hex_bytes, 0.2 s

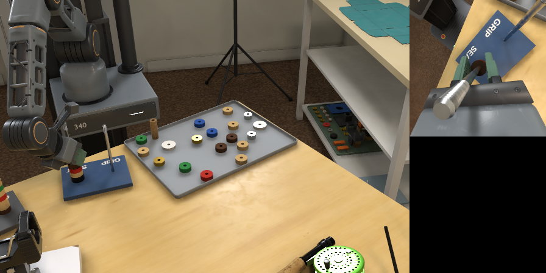R -353 647 922, 24 76 60, 93 0 -37, 31. Base. Camera 729, -2 55 84, 100 4 0

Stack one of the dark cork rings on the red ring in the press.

7F680080A8008008008C4800800800
